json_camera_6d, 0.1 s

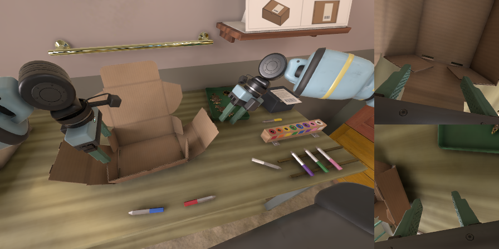R 153 -20 505, -48 71 52, 82 15 55, 50. L -243 63 404, 4 64 77, 33 72 -62, 85. Base. Head -17 46. Camera 430, 0 -70 -72
{"right": {"position": [0.153, -0.020, 0.505], "rotation": [-0.314, -0.689, 0.653, 0.818, 0.153, 0.555], "gripper": 0.050}, "left": {"position": [-0.243, 0.063, 0.404], "rotation": [0.943, -0.278, 0.183, 0.330, 0.716, -0.615], "gripper": 0.085}, "base": [0.000, 0.000, 0.000], "head": [-0.298, 0.801]}

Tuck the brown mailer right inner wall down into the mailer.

{"right": {"position": [0.152, -0.020, 0.507], "rotation": [-0.314, -0.688, 0.654, 0.818, 0.153, 0.554], "gripper": 0.050}, "left": {"position": [-0.243, 0.074, 0.413], "rotation": [0.944, -0.273, 0.187, 0.329, 0.709, -0.624], "gripper": 0.086}, "base": [0.000, 0.000, 0.000], "head": [-0.298, 0.801]}
